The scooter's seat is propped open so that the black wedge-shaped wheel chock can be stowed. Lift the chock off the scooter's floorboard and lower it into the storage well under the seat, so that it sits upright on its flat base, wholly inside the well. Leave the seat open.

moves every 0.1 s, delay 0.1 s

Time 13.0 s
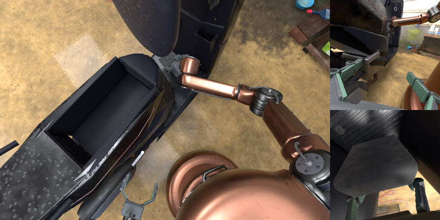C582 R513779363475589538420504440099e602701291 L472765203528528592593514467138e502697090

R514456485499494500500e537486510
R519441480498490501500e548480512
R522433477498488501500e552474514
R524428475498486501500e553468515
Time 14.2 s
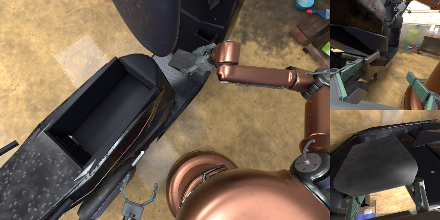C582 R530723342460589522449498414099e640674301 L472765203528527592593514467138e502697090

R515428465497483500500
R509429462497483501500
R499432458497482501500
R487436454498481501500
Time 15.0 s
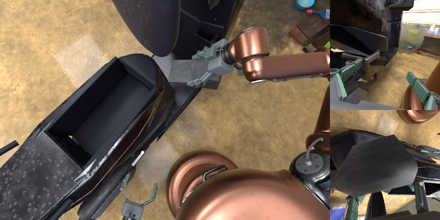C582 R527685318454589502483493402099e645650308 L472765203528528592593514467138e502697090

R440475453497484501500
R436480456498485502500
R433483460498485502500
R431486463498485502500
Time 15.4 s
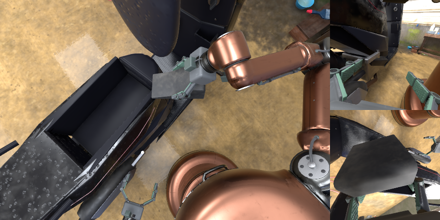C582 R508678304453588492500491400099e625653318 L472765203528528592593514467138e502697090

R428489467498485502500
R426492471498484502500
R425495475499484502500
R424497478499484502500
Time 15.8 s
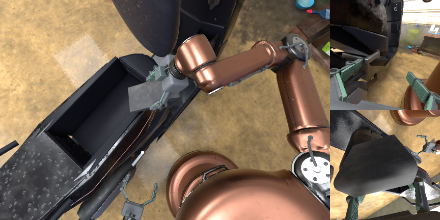C582 R486675294454587482516488402099e600656322 L472765203528528592593514467138e502697090

R424499482499485502500
R423501485498485502500
R423505487498485502500
R423510488498485502500
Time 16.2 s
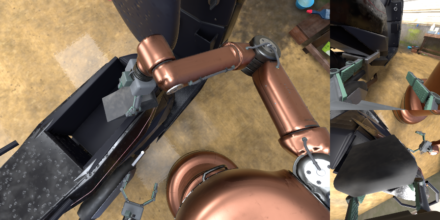C582 R463675289456586473533487406099e575655320 L472765203528528592593514467138e502697090

R425517488498484502500
R429525487498483503500
R437537487498483503500
R449550486498483504500
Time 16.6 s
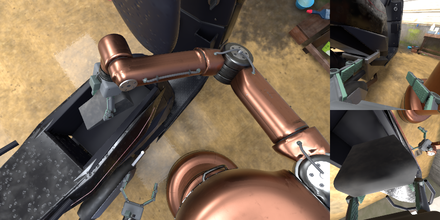C582 R439681285461584462550485415099e553653313 L472765203528528592593514467138e502697090

R464561486497484504500
R481569486497485504500
R494573487497487504500
R502575489498489503500
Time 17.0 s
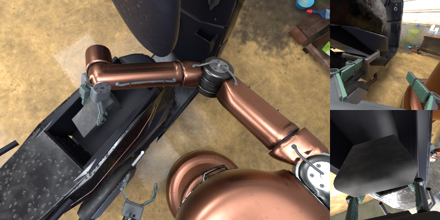C582 R428699280466581453565484425099e540657303 L471765203528528592593514467138e502697090

R506572490498491503500
R508566491499492502500
R507557492499494502500
R507548494500496501500
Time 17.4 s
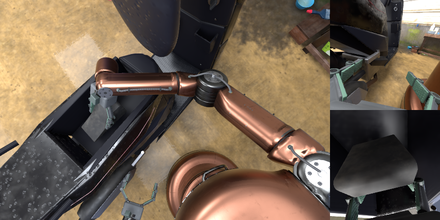C582 R429721277468579447573485433099e539667297 L471765203528528592593514467138e502697090

R505539495500497500500
R504529497
R503519497
R502510499
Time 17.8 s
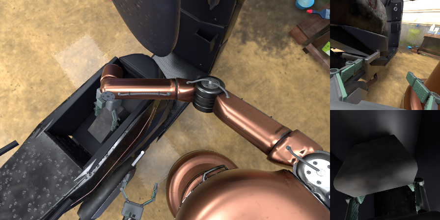C582 R430734275469578446575485436099e538672293 L471765203528528592593514467138e502697090

hold
hold
hold
R501503500500500500519
hold
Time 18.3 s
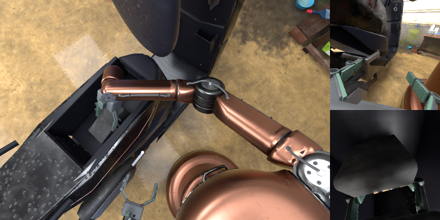C582 R431735275469579446575486436099e538673292 L472765203528528592593514467138e502697090

hold
hold
hold
hold
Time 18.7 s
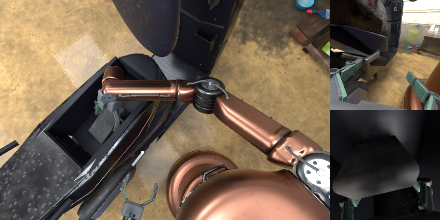C582 R431736275469579446575486436119e539673292 L472765203528528592593514467138e502697090

R500493501
R498481502
R496465504500501500500e500484511
R495450505500502499500e500479515
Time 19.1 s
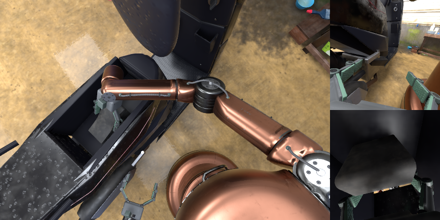C582 R430733276469579446575486436119e539673293 L472765203528528592593514467138e502697090

R494439506500504499500e501475518
R494433506501506499500
R495429507501508499500
R497428506501511499500
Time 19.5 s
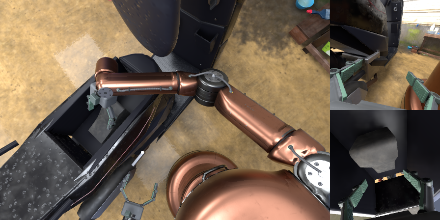C582 R429716277467579448572485432119e539666298 L472765203528528592593514467138e502697090

R502428503501513499500
R510430497501513499500
R521434488501512499500
R531441479501511499500
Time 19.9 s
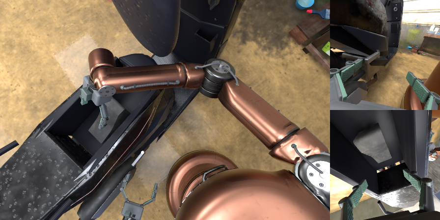C582 R429694278462580454562486423119e542660304 L472765203528527592593514467138e502697090

R539451472501510499500
R542459468500508499500e527497518
R542466468500507499500
R538472470500505499500
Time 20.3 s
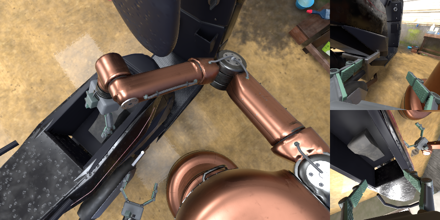C582 R440678270457581460553487416119e550658310 L472765203528527592593514467138e502697090

R530481476500504499500
R519489485
hold
hold
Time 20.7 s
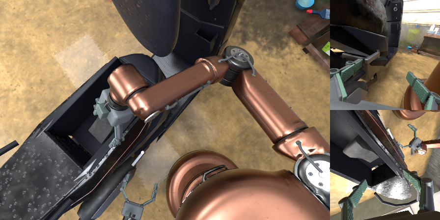C582 R449672263456582463549487414119e555657313 L472765203528528592593514467138e502697090

hold
hold
hold
hold
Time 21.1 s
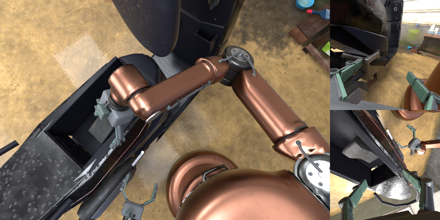C582 R450672263456582462549487414119e555657313 L472765203528528592593514467138e502697090

hold
hold
hold
hold
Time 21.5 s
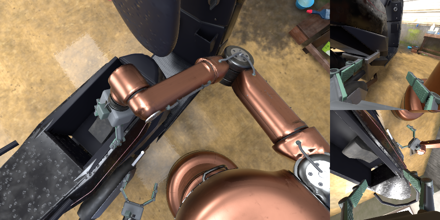C582 R450672263456582462549487414119e555657313 L472765203528528592593514467138e502697090

done
